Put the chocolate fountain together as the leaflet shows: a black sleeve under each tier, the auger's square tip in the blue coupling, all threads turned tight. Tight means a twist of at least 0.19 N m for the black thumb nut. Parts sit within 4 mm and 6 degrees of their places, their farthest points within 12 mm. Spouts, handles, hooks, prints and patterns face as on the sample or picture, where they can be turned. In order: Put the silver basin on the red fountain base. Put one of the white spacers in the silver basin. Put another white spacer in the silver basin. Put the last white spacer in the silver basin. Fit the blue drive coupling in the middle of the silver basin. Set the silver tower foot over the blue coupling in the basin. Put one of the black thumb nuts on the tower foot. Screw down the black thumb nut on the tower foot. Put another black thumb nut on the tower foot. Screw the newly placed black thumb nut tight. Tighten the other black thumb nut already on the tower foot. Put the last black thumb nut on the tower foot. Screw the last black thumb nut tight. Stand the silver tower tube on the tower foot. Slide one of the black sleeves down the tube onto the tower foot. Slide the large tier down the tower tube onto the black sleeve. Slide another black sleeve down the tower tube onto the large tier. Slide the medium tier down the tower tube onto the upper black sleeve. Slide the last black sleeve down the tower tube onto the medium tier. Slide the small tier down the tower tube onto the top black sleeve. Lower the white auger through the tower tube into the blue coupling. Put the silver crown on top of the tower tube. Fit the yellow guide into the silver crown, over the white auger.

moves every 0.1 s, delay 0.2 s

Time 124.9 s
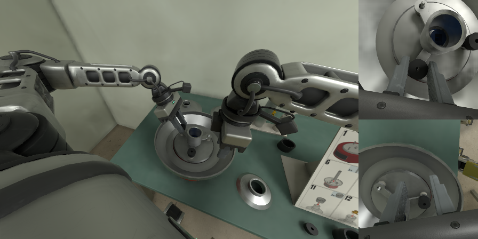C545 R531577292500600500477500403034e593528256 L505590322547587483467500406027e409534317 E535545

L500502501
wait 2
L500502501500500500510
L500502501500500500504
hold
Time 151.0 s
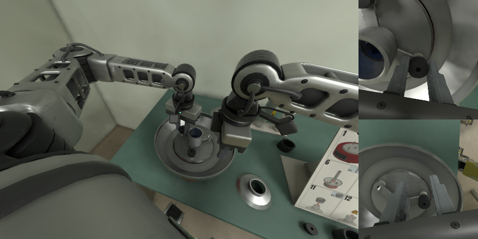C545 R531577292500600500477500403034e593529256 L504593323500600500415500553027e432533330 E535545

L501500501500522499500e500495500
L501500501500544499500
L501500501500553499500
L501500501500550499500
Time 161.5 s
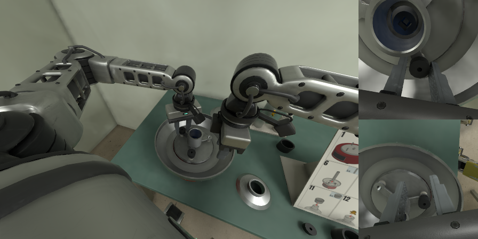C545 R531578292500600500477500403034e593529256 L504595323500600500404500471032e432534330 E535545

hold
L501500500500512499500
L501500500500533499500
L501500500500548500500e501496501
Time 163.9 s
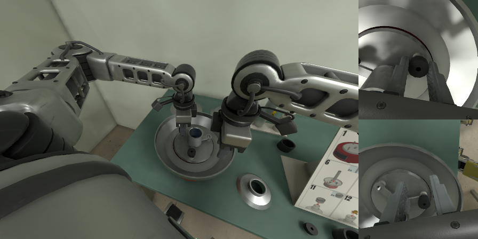C545 R531577292500600500477500403034e593529256 L504594323500600500500500600027e432532330 E535545

L500500501501500500505
L500500501500500500500
L500500500
L500498500
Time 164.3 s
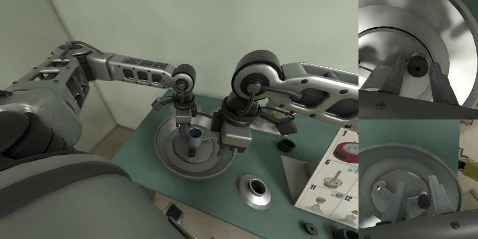C545 R531577292500600500477500403031e593529256 L504594323500600500500500600032e432532330 E535545

L500488499
R500500500500499500500 L500477500
R500500500500494500500 L500468501500499500500
R499500500500487500500 L500466502500496500500
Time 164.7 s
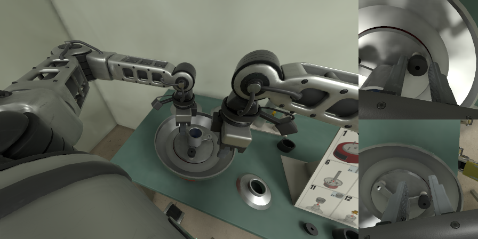C545 R531577292500600500477500403031e593529256 L504592323500600500500500600032e432531330 E535545

R499500501500477500500 L500474504500490501500
R498501501500468500500 L500486508500483502500
R498501501500459500500 L500495513499472502500
R498500501500453500500 L500499517499463502500e503497501
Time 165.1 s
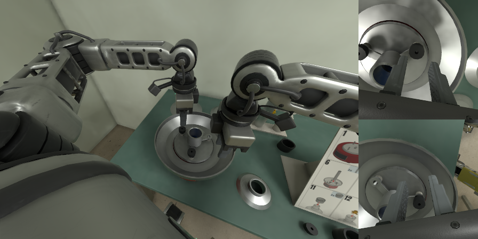C545 R530577292500600500496500400031e593529256 L504579324500600500493500600032e432527330 E535545

R498500501500449500500 L499501520498454503500e504496501
R497501501501448500500 L500501523498449503500e503497501
R497502501500448500500 L500501524497446503500e504500501
R497500501500448500500 L500501524497445502500e503501501
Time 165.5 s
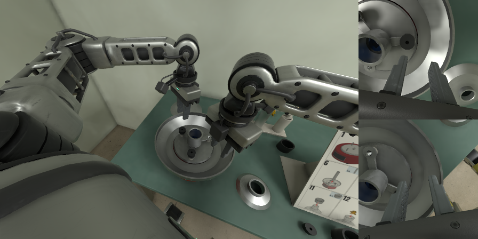C545 R530578292500600500559500419031e592530257 L504579331497600497444501583032e433527331 E535545

R498500500500448500500 L501501524497445501500e500501500
R498501500501447500500 L502501524496446500500e500501500
R498501501500447500500 L502501524496446500500e497501499
R497500501500448500500 L503500525496446499500e497500499
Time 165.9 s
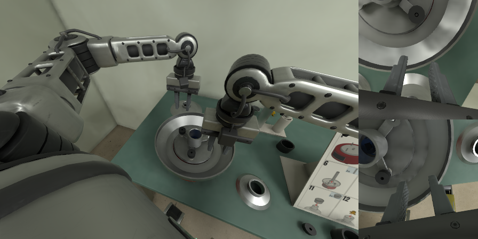C545 R528579293500600500599500483031e591531257 L504579341499600490401500517032e434527331 E535545

R497501501500448500500 L502500525497445498500
R497501501500448500500 L502500526497445498500
R498500501500448500500 L503501526498446497500
R498500500500447500500 L503501527498446496500
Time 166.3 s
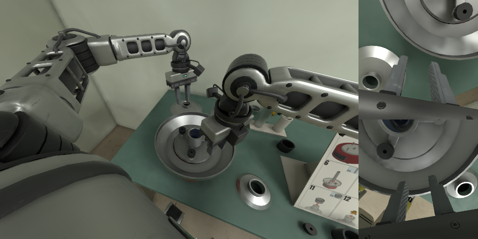C545 R527579293500600500582500557031e590531258 L505579352510599487420500440032e433527330 E535545

R498500501500447500500 L502501527499445496500
R497501501500448500500 L501500528500445496500e495498498
R498501501500448500500 L501500528501445496500e498496499
R498501501501448500500 L500500529501445496500e503496501
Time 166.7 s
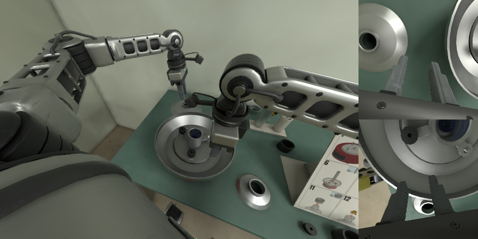C545 R526579293500600500519500598031e589531259 L506579363522598497488500401032e431528330 E535545

R496501501501448500500 L500501529502446497500e507496502
R493501502500448500500 L499500528502446497500
R489502504500448500500 L498500527503446497500
R486504505500448500500 L497500526503447498500
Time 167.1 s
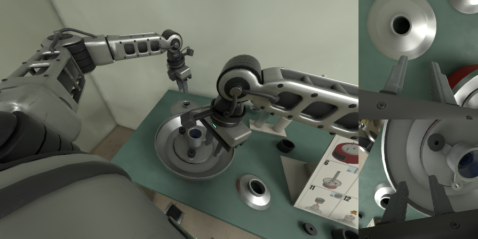C545 R525579294500600501445500584031e588532259 L506579376521596517563500423032e432526330 E535545

R482505505500448500500 L497500523503453499500
R481505506500450499500 L497501519503461500500
R481505506500456499500 L498501513502472500500
R484505505500463500500 L499500508502482500500
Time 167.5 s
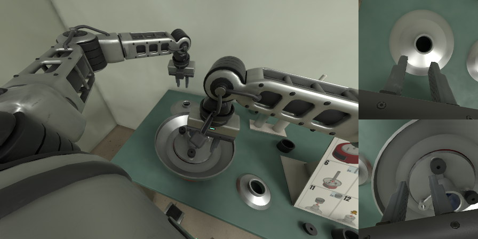C545 R519581295500600500402500522031e583532262 L505579387505595531599499487032e440525332 E535545

R489506504500473501500 L499500504501491500500
R492508503500482500500
R496513501500490500500
R498516500
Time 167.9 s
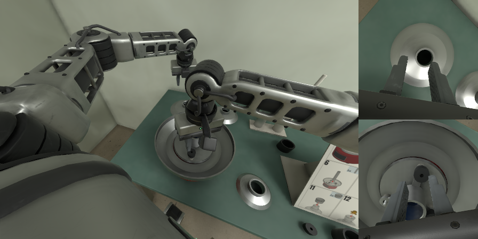C545 R512583298500600500405500468031e577533265 L504579391495594534599499517032e446525333 E535545

R500511500
R500504500501500500500
hold
hold
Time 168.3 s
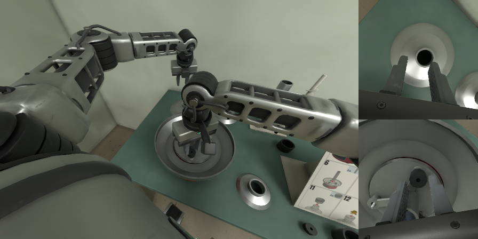C545 R511588298500600500409500459031e575535266 L504579391495594534598499517032e446525333 E535545

R500502500500494500500
R500506500500488500500
R501509500500481500500
R501511500499478500500
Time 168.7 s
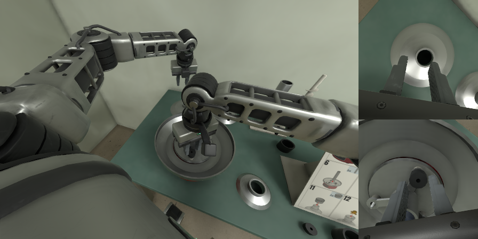C545 R511589298500600500410500456031e576535266 L504579391495594534599499517032e446525333 E535545

R501510500500480500500
R500507500500485500500
R500503500500492500500
hold
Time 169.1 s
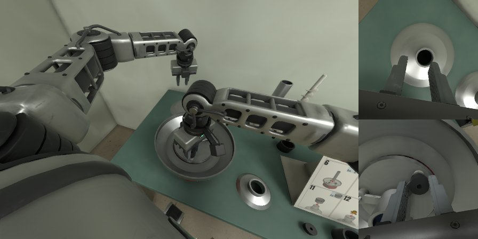C545 R512593298500600500426500432031e576537265 L504579391495594534599499517032e446525333 E535545

hold
R500500500500501500469
hold
hold
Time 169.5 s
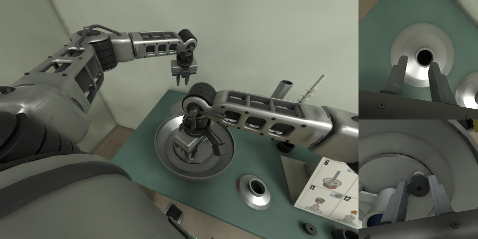C545 R512594298500600500431500427031e576537265 L504579391495594534599499517032e446525333 E535545

hold
R501500501500504500500
R501500501500523500500
R501500501500545500500
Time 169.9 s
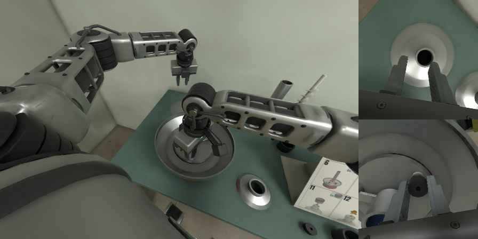C545 R511594298500600500431500428027e576538265 L504579391495594534599499517032e446525334 E535545

R501500501500556500500e501505499
R501500501500558500500
R501500501500559500500
R501500501500559500500
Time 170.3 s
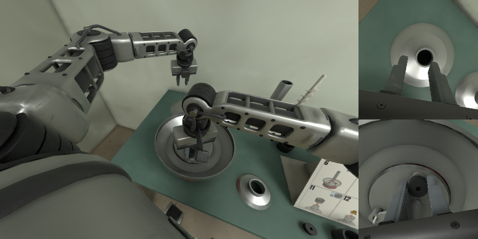C545 R511594298500600500401500483027e576539265 L504579391495594534599499517032e446525334 E535545

R501500501500559500500
R501500501500559500500e500507499
R501500501499559500500
R501500501499558500500
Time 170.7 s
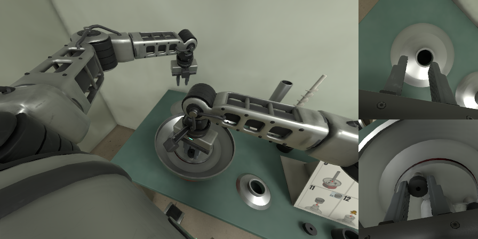C545 R511594298500600500423500563027e576540265 L504580391495594534599499517032e446525334 E535545

R501500501500558500500
R501500501500559500500 L500500500
R501500501500559500500e499509499
R501500501500559500500
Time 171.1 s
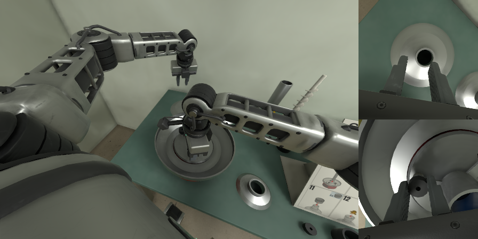C545 R511594298500600500496500600027e576543265 L504580391495594534599499517032e446525334 E535545

R501500501499559500500
R501500501499554500500
R501500501500535500500
R501500501500514500500
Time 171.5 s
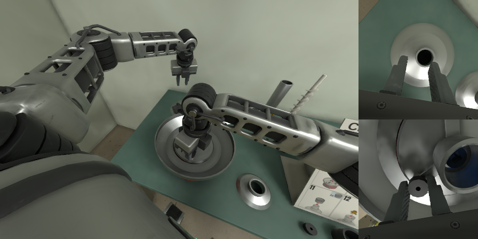C545 R511594298500600500573500569027e575546265 L504579391495594534599499517032e446525334 E535545

hold
hold
R501500501500522500500
R501500501500543500500
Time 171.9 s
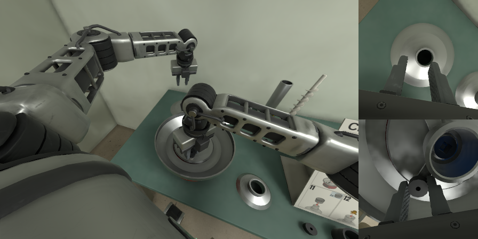C545 R511594298500600500585500552027e575547264 L504579391495594534599499517032e446525334 E535545

R501500501500552500500e500499500
R501500501500553500500
R501500501500553500500
R501500501500553500500
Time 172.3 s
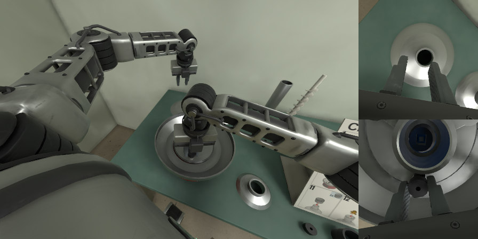C545 R511594298500600500600500496027e575548264 L504579391495594534599499517032e446525334 E535545

R501500501500553500500e499502500
R501500501500553500500e502493501
R501500501500553500500
R501500501500553500500
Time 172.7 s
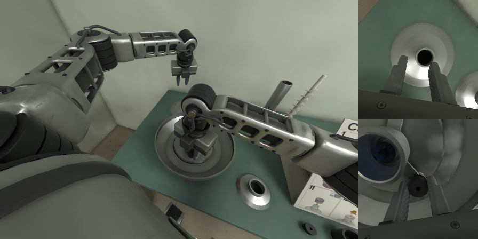C545 R511594298500600500569500428027e574549264 L504580391495594534599499517032e446525334 E535545

R501500501500553500500
R501500501500550500500
R501500501500532500500
R501500501500513501500
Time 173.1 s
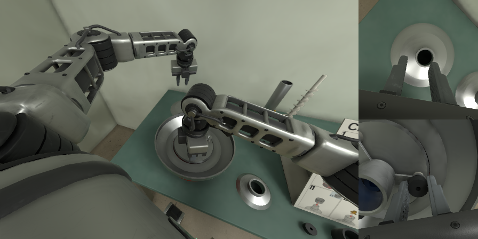C545 R511594298501600500500500400027e574549264 L504579391495594534599499517032e446525334 E535545

hold
R501500501500501500500
R501500501500501500510
R501500501500501500505
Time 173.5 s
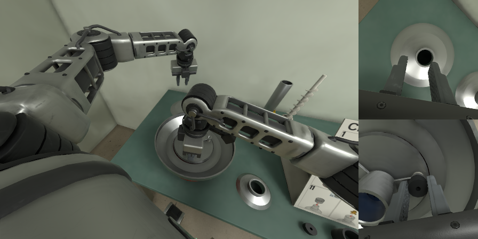C545 R511594298500600500482500402027e574550264 L504579391495594534599499517032e446525334 E535545

R501500501500497500500
R501500501500478500500
R500500500500457500500
R500500500500447499500
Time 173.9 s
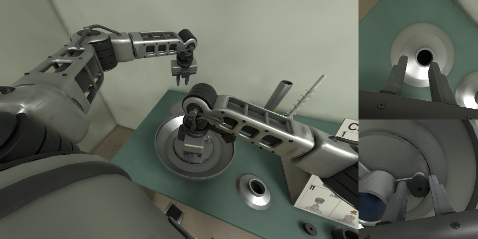C545 R512594298500600500487500401032e574550264 L504580391495594534599499517032e446525333 E535545

R499500500500445500500
R499500500500444500500
R500500500500445500500
R500500500500445500500
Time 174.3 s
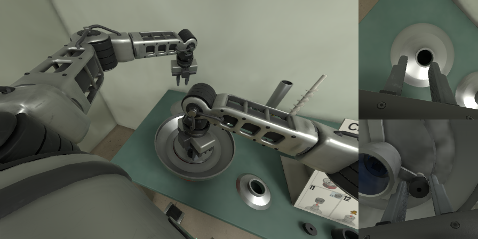C545 R511594298500600499559499420032e575546264 L504580391495594534599499517032e446525333 E535545

R500500500500445500500
R500500500500445500500
R500500500500445501500
R500500500500444501500
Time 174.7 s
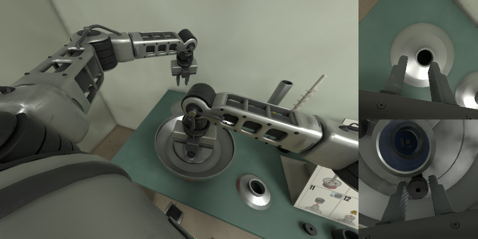C545 R511594298501600500599499488032e575543265 L504580391495594534599499517032e446525333 E535545

R500500500500445500500
R500500500500445500500
R500500500500445500500
R501500500500445500500
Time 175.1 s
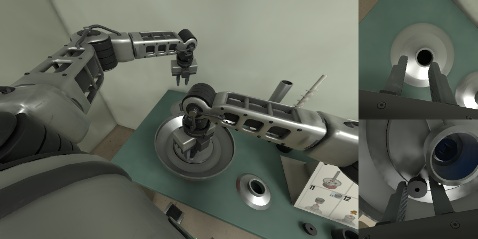C545 R511594298500600500577500564032e576541265 L504580391495594534599499517032e446525333 E535545

R500499501501445501500
R500500500500445500500e502500499
R500500500500448500500
R499500500500467500500
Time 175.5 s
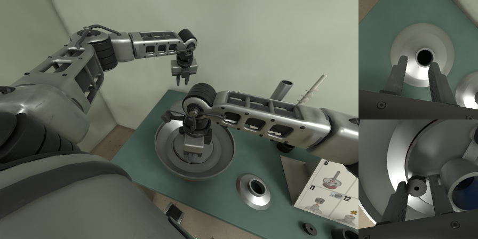C545 R512594298500600500506500600032e576539265 L504580391495594534599499517032e446525333 E535545

R500500500500488500500
hold
R500500500
R500500500500500500469
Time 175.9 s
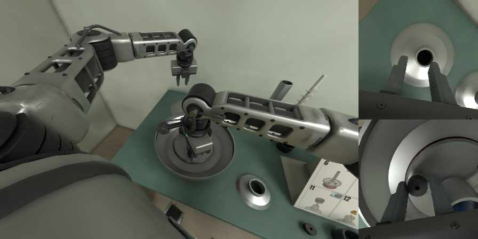C545 R512594298500600500467500594032e576539265 L504580391495594534599499517032e446525333 E535545

hold
hold
hold
R500500501500504500500
R500500501500521500500
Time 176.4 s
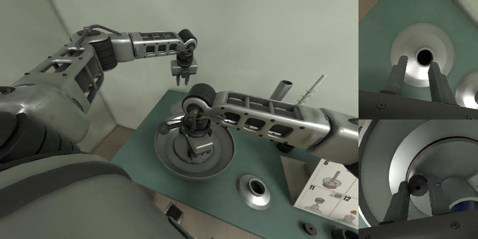C545 R512594298500600500467500594027e576539265 L504580391495594534599499517032e446525334 E535545

R500500501500539500500
R500500501500549500500
R499500501500551500500
R499500502501552500500
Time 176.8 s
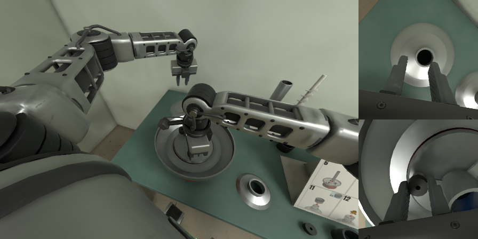C545 R512594298500600500494501600027e576539265 L504580391495594534599499517032e446525334 E535545

R500500502501552500500
R501500502500551500500
R501500501500552500500
R501500501500552499500e500506499
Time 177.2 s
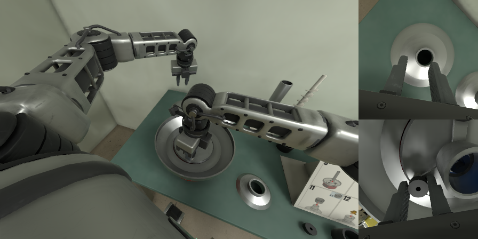C545 R511594298500600500562500578028e576540265 L504580391495594534599499517032e446525334 E535545

R501500501500548499500
R501500501500531500500
hold
hold
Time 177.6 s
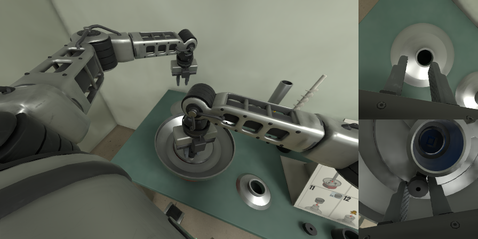C545 R511594298500600500598500518028e575542265 L504580391495594534599499517032e446525333 E535545

hold
R501500500500513500500
R501500500500524500500
R501500500500518500500
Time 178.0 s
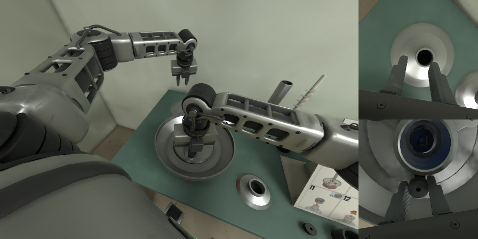C545 R511594298500600500600500507027e575543265 L504580391495594534599499517032e446525333 E535545

hold
hold
R501500500500501500510
R501500500500501500506
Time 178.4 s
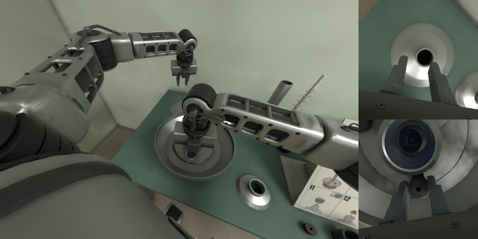C545 R511594298500600500599500486027e576543265 L504580391495594534599499517032e446525333 E535545

hold
hold
hold
hold
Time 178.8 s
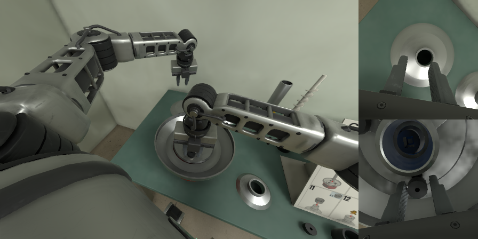C545 R512594298500600500599500485033e576543265 L504580391495594534599499517032e446525333 E535545

R500500500500500500508
hold
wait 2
R500494500
R500484500
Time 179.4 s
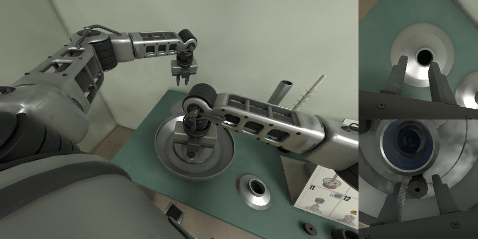C545 R512594298500600500599500485041e576543265 L504580391495594534599499517032e446525333 E535545

R503476498
R508475496
R519481490
R532490483
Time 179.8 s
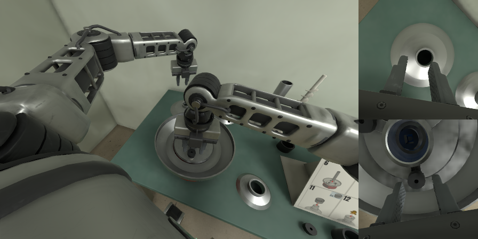C545 R513587297500600500599500485041e576540265 L504580391495594534599499517032e446525333 E535545

R543497477500499500500
R550500474499498500500e543506470
R553501472499498500500
R554502471
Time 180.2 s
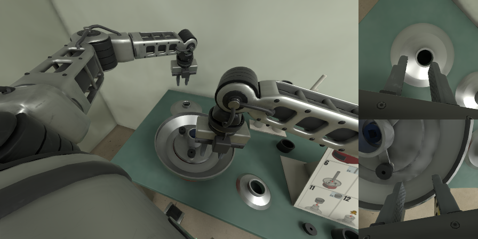C545 R527583290500600501599500486041e589538259 L504580391495594534599499517032e446525333 E535545

R553505471500499499500
R553508471500498499500
R553511472
R553514472499499500500
